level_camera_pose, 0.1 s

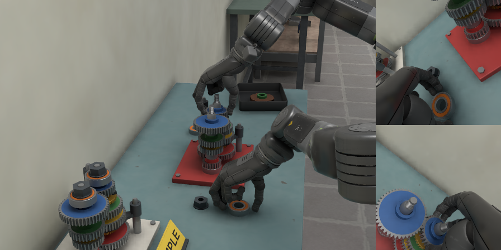R 59 470 1115, 0 100 0, -97 0 23, 45, tips 14 16 124, 24 75 125, 6 76 126, -10 43 56, -22 42 51. L 96 598 895, 0 100 0, 97 0 -22, 53, tips 15 -13 125, 24 -81 125, 6 -80 125, -10 -40 66, -21 -39 60. Base. Camera 1435, -1 42 91, 100 2 0
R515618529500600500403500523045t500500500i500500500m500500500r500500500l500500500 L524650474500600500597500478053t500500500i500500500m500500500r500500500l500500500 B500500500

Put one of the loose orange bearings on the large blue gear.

R515618529500600500403500523030t501515498i499493499m500492498 L524650474500600500597500478049t500496500i500505500m500505500r501500500
